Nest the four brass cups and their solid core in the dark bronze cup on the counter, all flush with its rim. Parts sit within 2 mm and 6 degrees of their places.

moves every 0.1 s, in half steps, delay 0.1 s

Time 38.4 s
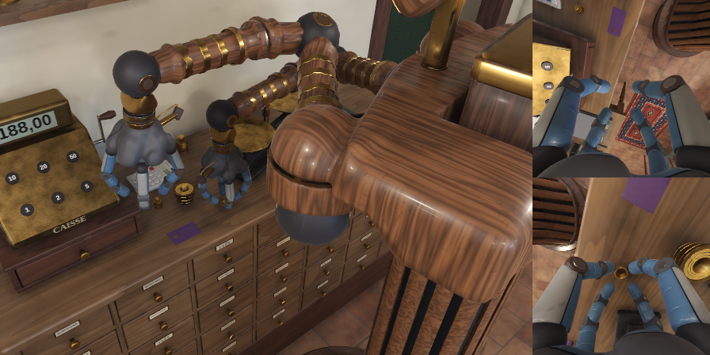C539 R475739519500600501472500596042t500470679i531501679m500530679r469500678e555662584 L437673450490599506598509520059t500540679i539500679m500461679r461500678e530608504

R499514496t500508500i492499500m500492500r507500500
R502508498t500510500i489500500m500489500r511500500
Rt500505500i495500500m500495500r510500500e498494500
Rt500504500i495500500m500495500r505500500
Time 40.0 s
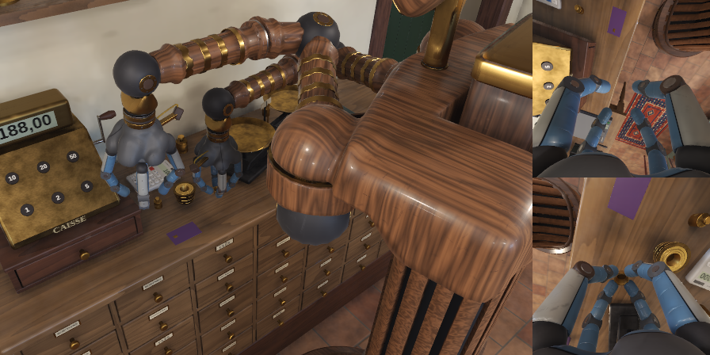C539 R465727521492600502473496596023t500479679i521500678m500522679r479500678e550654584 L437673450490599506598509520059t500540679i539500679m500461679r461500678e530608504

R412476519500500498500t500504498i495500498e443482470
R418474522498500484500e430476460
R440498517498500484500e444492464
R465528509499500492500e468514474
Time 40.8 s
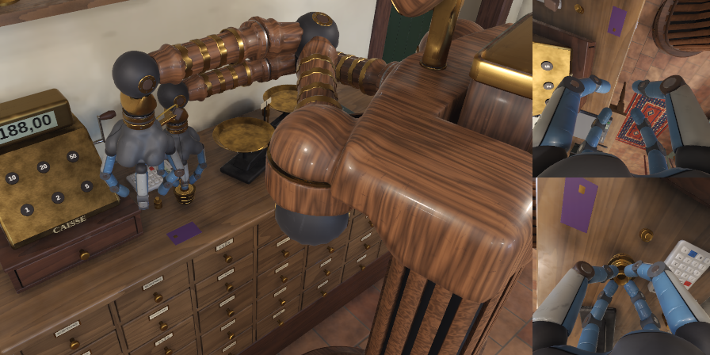C539 R444728526500600500473500596023t500480679i521500678m500522678r479500678e536653575 L437673450490599506598509520059t500540679i539500679m500461679r461500678e530608504

hold
hold
R502508498
R502516500
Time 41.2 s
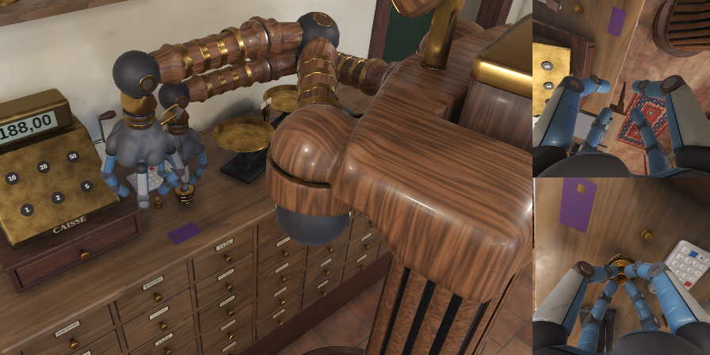C539 R444729526500600500473500596023t500480679i521500678m500522678r479500678e536654575 L437673450490599506598509520059t500540679i539500679m500461679r461500678e530608504

R500516500
R500512498t500503498i497500498m501496498r503500498
R502506498500500500500t500501500i499500500m500499500r501500500
R502502498t500499500i501500500m500501500r499500500
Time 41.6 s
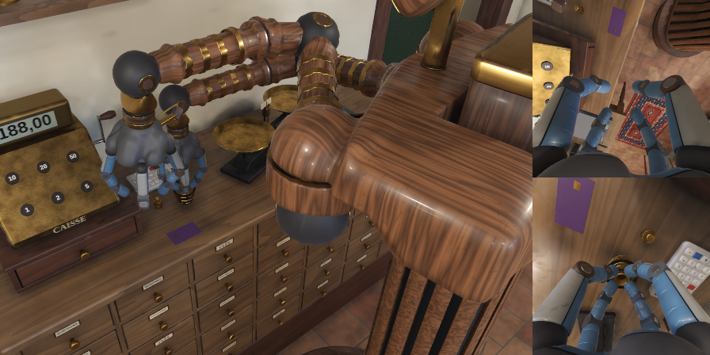C539 R444732526500600500473500596023t500480678i521500678m500522678r479500678e536655574 L437673450490599506598509520059t500540679i539500679m500461679r461500678e530608504

Rt500498500i501500500m500501500r498500500
Rt500497500i502500500m500502500r498500500
Rt500497500i503500500m500503500r497500500
Rt500493501i506500500m500506500r495500500
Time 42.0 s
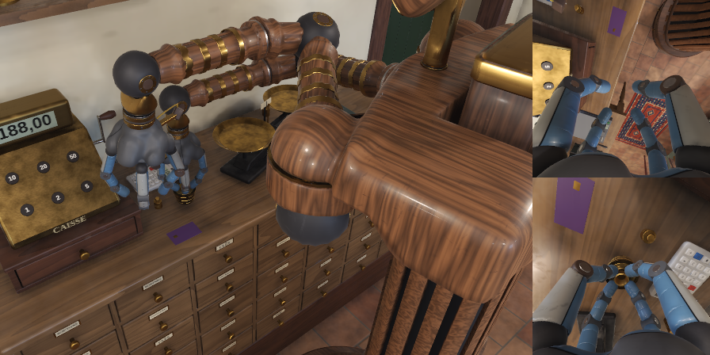C539 R444732526500600500473500596026t500478678i523500678m500523678r477500678e536656574 L437673450490599506598509520059t500540679i539500679m500461679r461500678e530608504

Rt500493501i507500501m500507501r494500501
Rt500493501i507500501m500507501r494500501
Rt500494501m500505501r495500501
Rt500495501i504500501m500504501r496500501
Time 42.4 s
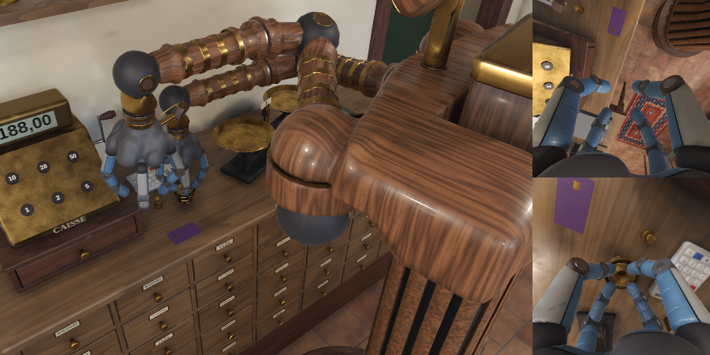C539 R444732526500600500473500596039t500471678i529500678m500530678r471500678e536656574 L437673450490599506598509520059t500540679i539500679m500461679r461500678e530608504

Rt500498501i501500501m500501501r499500501
Rt500501500i498500499m500498499r502500499
Rt500503499i495500498m500495498r505500498
Rt500503499
R502500498m500495498
R502490498
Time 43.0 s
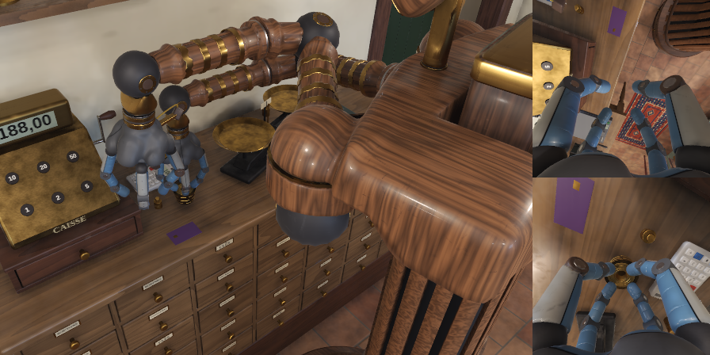C539 R444732527500600500473500596037t500473677i525500677m500529678r475500677e536656574 L437673450490599506598509520059t500540679i539500679m500461679r461500678e530608504

R504478499500502500500
R507458505502502502500t500501500i499500500r501500500
R510442515503502504500e512470514
R521428531505504505500t500501501i502500502m500501502r498500502e526460525
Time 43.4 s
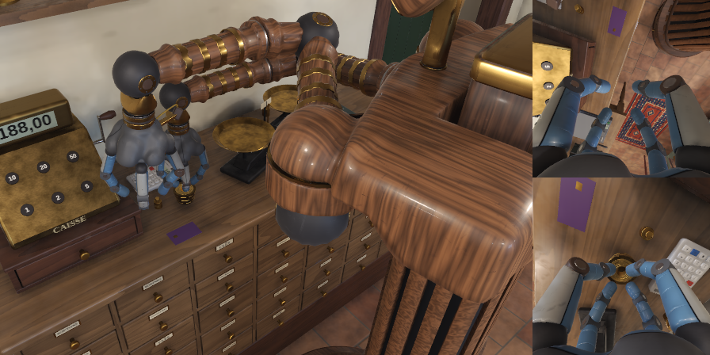C539 R445726528499600501474499596032t500474677i524500676m500525676r476500677e538651577 L437673450490599506598509520059t500540679i539500679m500461679r461500678e530608504

R531420546507506505500t500500501i501500501m500500501r500500501e537454531
R538422555509506505500t500499501i502500502m500502502r498500502e545452534
R541426563509506507500t500501500i499500500m500499500r501500500e553460535
R546434568509506507500t500503498i495500498m500496498r504500498e562462536
